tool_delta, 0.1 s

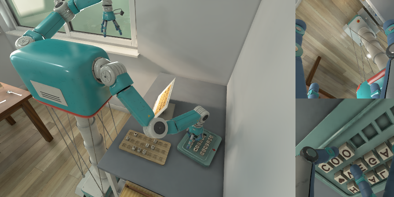R 286 827 588, -1 100 -2, 84 0 -55, 28, tips 0 -21 123, 94 0 111, 0 21 123, -94 0 111. L -245 326 1072, 0 100 0, 92 0 -39, 126, tips 0 73 123, 73 0 123, 0 -73 123, -73 0 123. Base. Camera 894, 0 65 76, 100 0 0

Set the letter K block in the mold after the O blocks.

R490489490501500481501t500500500i503500498m500500500r497500498 L500500500500500500500 B500500500
